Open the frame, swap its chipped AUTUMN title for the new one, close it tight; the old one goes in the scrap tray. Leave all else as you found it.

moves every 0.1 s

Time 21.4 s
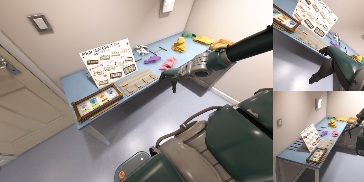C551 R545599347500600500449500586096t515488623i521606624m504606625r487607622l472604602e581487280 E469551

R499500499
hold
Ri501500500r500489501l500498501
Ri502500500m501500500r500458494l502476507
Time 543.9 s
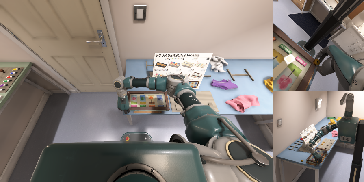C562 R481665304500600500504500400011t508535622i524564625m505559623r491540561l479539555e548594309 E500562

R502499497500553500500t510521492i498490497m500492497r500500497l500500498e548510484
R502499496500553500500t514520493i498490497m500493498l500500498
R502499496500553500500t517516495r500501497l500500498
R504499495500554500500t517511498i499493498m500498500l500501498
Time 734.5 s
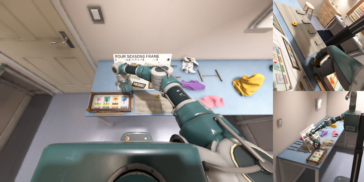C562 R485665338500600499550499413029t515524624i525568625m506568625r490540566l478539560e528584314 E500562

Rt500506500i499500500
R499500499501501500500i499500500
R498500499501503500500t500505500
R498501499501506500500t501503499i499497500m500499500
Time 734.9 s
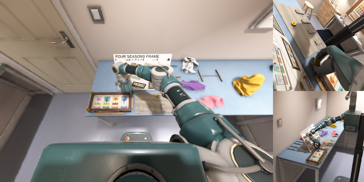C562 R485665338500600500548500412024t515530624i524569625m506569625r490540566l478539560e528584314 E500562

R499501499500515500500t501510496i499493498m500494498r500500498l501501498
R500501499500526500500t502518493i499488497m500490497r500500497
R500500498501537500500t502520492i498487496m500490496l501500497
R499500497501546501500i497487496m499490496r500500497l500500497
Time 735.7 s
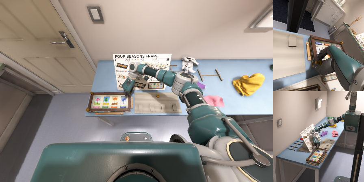C562 R486665337501600500434501425011t516536622i523556623m506567624r490540560l479540554e554592310 E500562

R494499498500553501500t503518493i499497499m500486496r500501497l500500498e548505481
R493499499501553502500t503519493l500500498e544504480
R493499502502550501500t498515495i500501501m499485496
R494499504502545501500t498516494m498485495r499501499l500501499
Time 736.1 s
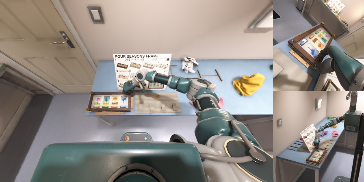C561 R484665336501600499401501490001t521542621i522555623m507563624r490541557l479540552e573593303 E500562

R497499505502541501500t497511496i500497500m499490497e521507483
R499499506502539501500t496507498i500499500m499493498r500501499l500501499e514513481
R501499504501538500500t495499501i500499500m500496499r500501499l500501499e508519479
R501499504501540500500t494496502i500500501m500498500
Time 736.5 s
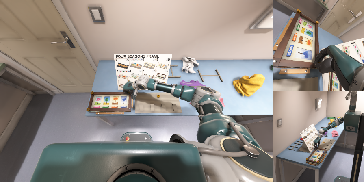C562 R484665336500600498411501545001t521544621i523557624m507562625r490542556l478542551e579599295 E500562

R501500504502545500500t494495502i500501501m500498500
R501500504502549499500t494495502i501502501m499498500r500500501l501499501
R502500504501552499500t495496501r500500503l501499503
R501501503501554499500i501502500m499497498r500499504e461534477
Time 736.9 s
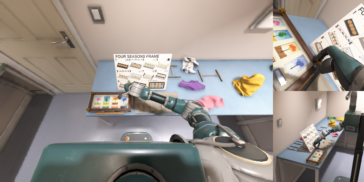C562 R483665336499600499464501593010t520536624i524558625m506564626r490542558l479541553e572614283 E500562

R502501503501554499500t495499500m500497499r500499504l500499503
R501501502501551499500t497500500r500499503l500499503
R501501500501539498500m500497499r500499503e459514492
R500500499500525498500i500501501l501500502
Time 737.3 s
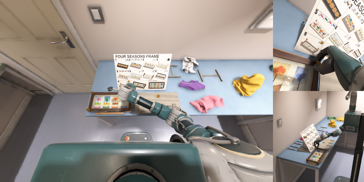C562 R484665337500600500528500596014t516533625i524559625m507565626r490541562l478540556e553624276 E500562

R500500499500512499500t499501500r500500502
Rl500500501
hold
R499500498l500499501
Rm500497499l500500501
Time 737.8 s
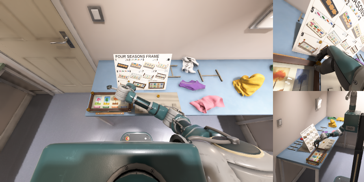C562 R483665337500600500535500594015t516533625i524560626m507566626r490541564l479539558e549625276 E500562

R499500498500498500500t500501500m500499500l501500500
R499500498500494500500t500499500i500501500m500501500l500501499
R499500498500484499500t500498500i500502500m500501500
R499500498500473499500t500497500i500503500m500502500
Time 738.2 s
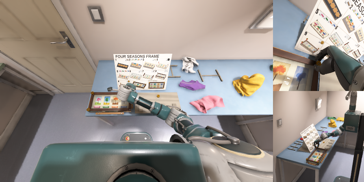C562 R483665337501600500518500598017t516532625i524562626m507567627r490541564l478540557e552624276 E500562

R499500498500462500500t500496500i500503500m500502500e540485510
R500500498500454500500t500493500i500507500m500505499l500499501
R501499498500450500500t499493500m500503499r500500501
R501500498500449500500m499500499r500500502l500500501e540466522
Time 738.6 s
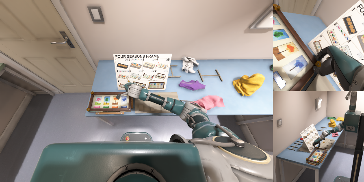C562 R483665336501600500452501588029t516526625i524568626m507571626r490541564l478539558e569616282 E500562

R500500498500450500500t498496500l501500501
R501500499500451500500l501500501
R501500499499455501500t498497499m500499500
R502500500499459501500t499499500l500500501
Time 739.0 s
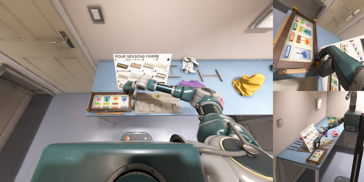C562 R484665336501600500407501537032t515523624i524569626m506569625r490541566l479539559e579599294 E500562

R501501500500461500500t500501500i500499500
R500501500500462500500t500502500
R500500500499462500500
R500500499500467500500
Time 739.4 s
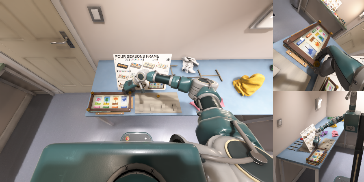C562 R485665337500600500402500482029t515524624i524569626m506569625r490541566l479539559e574592303 E500562

R499500499500475500500
R499500499500486500500
hold
hold
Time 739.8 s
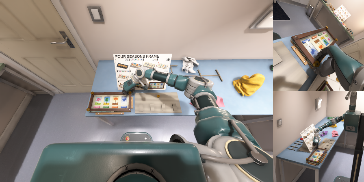C562 R485665337500600500406500465029t515524624i524568626m506569625r490541566l479539559e570592304 E500562

Rt500502500i500497500m500498500
R499500499500501499500t500505500i500494500m500495500
R499500499500504499500
R499500499500508500500t501501500i500499500m501500500
R498500499500518500500t501507498i499498499m500499499l500500499
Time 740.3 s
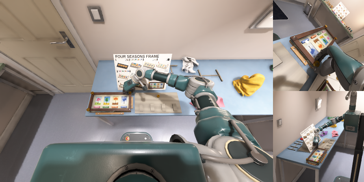C562 R485665337500600500404500471023t514526625i524563626m506565625r490541566l479539559e571592304 E500562

R498500498500527500500t502516496i499494498m500495498r500500497l500500498
R498499497500533501500t503525492i498490496m499490496l501500497e518504487
R497499499500536501500t503524491i498489496r500500497
R496499500501538500500t505524491i498488496m499490496r500500497l501501498
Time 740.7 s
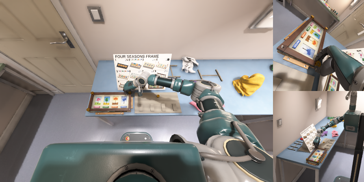C562 R484666336501600499401501516017t510530623i524561624m506563624r490541563l479539557e578594299 E500562

R495498501501538500500t508523492l500500498
R496498503501540501500t511524493i498493498m500488496r500500497l500500498
R496498502501543501500i499497499r500500497l500500498
R496498501501547500500
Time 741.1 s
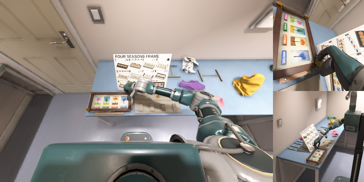C562 R484665336500600499427501569012t512532623i523553622m507564625r490541560l479540554e577605289 E500562

R497498503501550500500t508519494i499498500m499488496r500501497l500501498
R498498504501550500500t505512497i500502502m499490497l500501498
R501499504501550499500t497501500i501504502m499495498
R502501501500548499500t496497501m500497499r499501499l500501499e454521488
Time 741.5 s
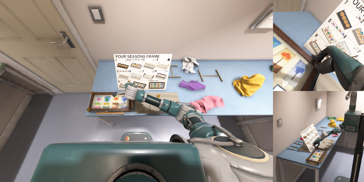C562 R483665337499600500492500600001t519541622i523555624m507561625r490541557l478541552e562620279 E500562

R502501499500539499500t496496501m500498499
R502501498500527499500t498496501i500502501r499501501l500500501
R502502497499514499500t498496501m499497499r500500502l501499502
R501502497499505498500t498496501r500499503l501499503
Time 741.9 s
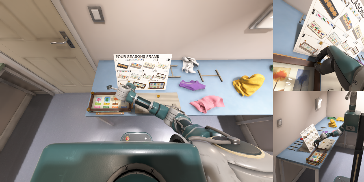C562 R483665338499600501534500594008t517537623i523557625m507564626r490542558l478541552e550624277 E500562

Ri501501500r500499503l501499503
Rt498498501m500497499r500499503
Ri500501500m500498499
R500501497499498500500t500501500i499500500m500499500r500500499
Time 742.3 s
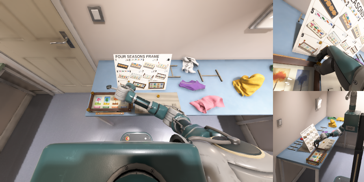C562 R483665338500600501535499594012t516534624i524558625m507564626r490541561l479540555e549624277 E500562

R500501498499495500500t501501499m499500500l500500499
R500501498500486499500t501500499i500501500m500501500
R500501498500476499500t500498499i500502500m500502499e526492507
R500501497500465500500t499497500i500503500m500502500
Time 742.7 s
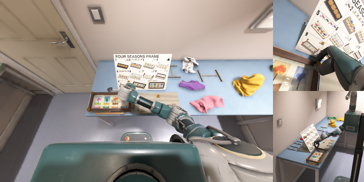C562 R483665337500600500516499599014t518534623i523559625m507566626r490541560l478540554e555623278 E500562

R500500498500456500500t499494501i500507501m500505500
R501500497500452499500t498492501i500508500m500503500r500500502l500500502e544473517
R501500498500451499500t497491501i501507500
R500500498499451500500t498495501
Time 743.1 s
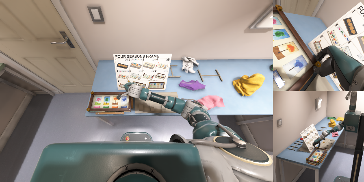C562 R483665337501600501450500587028t516525624i523567625m507569626r490541561l478540556e572612285 E500562

R500500498499452500500t499499500r500500502l500500502
R501499499500462501500r500500502
R501499500500474501500r500500502l500500502
R500500499499486501500t500501500r500500502
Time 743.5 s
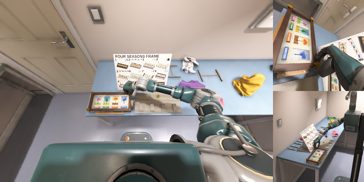C562 R484665337500600501411500546030t515524624i524569625m507569625r490541564l478540558e579599294 E500562

R499502499499495500500r500500502
R499503499500499500500
Rt499501500r500499501l501499501
Ri500501501
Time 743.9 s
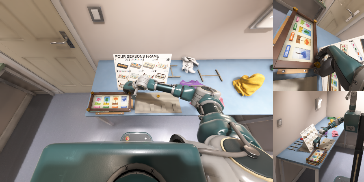C562 R484665337500600500409500542030t516524624i524568625m506569625r490541565l478540559e579598295 E500562

Rt499502500
Rt499501500i500500501m500498500
R500501499i500496500m500495500
R500500499500501499500i500495500m500495500
R499500499500502499500t500501500m500495500
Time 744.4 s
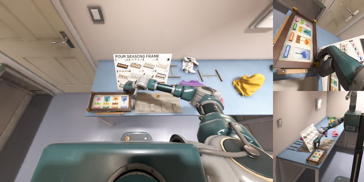C562 R484665337500600500410500543026t515524625i524564626m507564625r490540566l479539559e579598295 E500562

R499500499500502500500t500507498i500498499m500499499
R499500499500505500500t501516496i499496498m499496498r500501498l500500498
R499499499500509500500t502525493i499492497m499493496r500500497l501500497
R497498499500517500500t502525492i499491497m499492496r500500497
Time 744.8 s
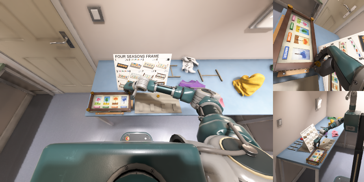C562 R484665337500600500413500550017t516529624i523560624m506562624r490540564l479539558e579600293 E500562

R496498500500525500500t502523492i499492498m500490496r500500497l501501497
R496498501501530500500t503523492m500489496r500500497e489522484
R496498501501531500500r500500497l500500498
R496498501501532501500t509524492i499496499r500500497l500500498
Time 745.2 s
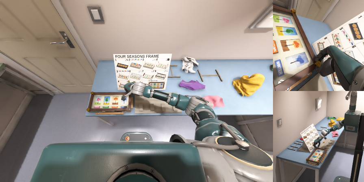C562 R484666337501600499445501583014t507530623i523556623m507563624r490540560l479540554e575609286 E500562

R496498501501531501500t512523492i499497499l500500498
R500500499500488499500t516524492m499488495r500501497l500501498
Rt519524492l500501498
hold
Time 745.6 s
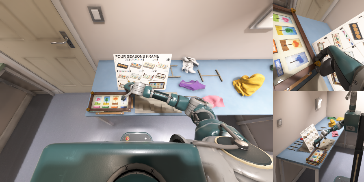C562 R484666336501600500440501580015t510531623i523558624m507563625r490541557l478541552e575610286 E500562

Rt514523492i499495498r500501499l500501499
hold
Rt508512497i499497499m499493497
Rt500501500i500500501m500499500r500499500l500499500
Rt500499500i500501500m500501500
Rt500499500i500502500m500502500
Rt500498500i500503500m500502500
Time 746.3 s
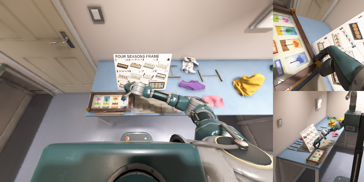C562 R484666336501600500441501581018t509529624i523559624m507565625r490540557l478541551e575610286 E500562

Rt500497500i500503500m500503500
R499499499t502495500i500507501m500504500r500500503l501499502
Rt504497500i501509501m500502500r500499504l501499505
Ri501509501r499501505
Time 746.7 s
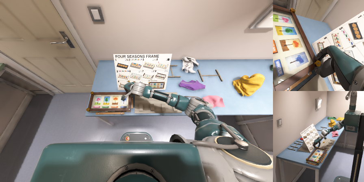C562 R484665336501600500441501581027t511525624i523565625m507569625r491540559l479540553e575610285 E500562

Rt503500500i501507501r500500505
Rt502500501r500500504l500500502
Rr500499503l500500502
Rt502501501r500500502
R499500499l500500502
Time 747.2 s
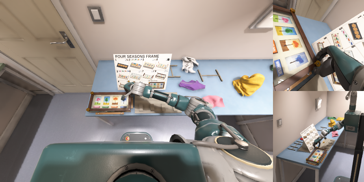C562 R484665336501600500441501581031t514524625i524572625m507569625r490540565l478539558e575610286 E500562

R499497499t503501500i500499500
R499493499i499498500r500500501e503495504
R499489500i500497500
R500488499t499500500i500498500
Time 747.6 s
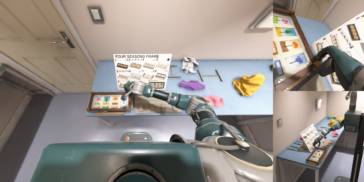C562 R484663336501600500441501581029t516525625i524570625m507569625r490540566l478539559e575609287 E500562

R499491499
R499496499
hold
R499499499
hold
